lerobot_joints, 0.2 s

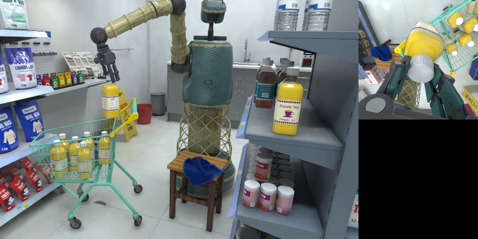R joints 136 -4 -50 93 -146 80 -20, 649 -541 990, -21 18 -96, -61 -79 -2, 40. Torso joints 490. Base. Camera 2030 -36 1195, -95 -9 -29, -10 99 2
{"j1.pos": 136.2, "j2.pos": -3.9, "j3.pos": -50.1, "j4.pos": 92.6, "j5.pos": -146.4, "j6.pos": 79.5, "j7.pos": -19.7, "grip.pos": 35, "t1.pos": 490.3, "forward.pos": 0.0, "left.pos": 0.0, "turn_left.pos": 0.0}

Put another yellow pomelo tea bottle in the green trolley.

{"j1.pos": 136.2, "j2.pos": -3.2, "j3.pos": -53.3, "j4.pos": 96.4, "j5.pos": -146.1, "j6.pos": 72.9, "j7.pos": -30.4, "grip.pos": 27, "t1.pos": 491.4, "forward.pos": 0.0, "left.pos": 0.0, "turn_left.pos": 0.0}
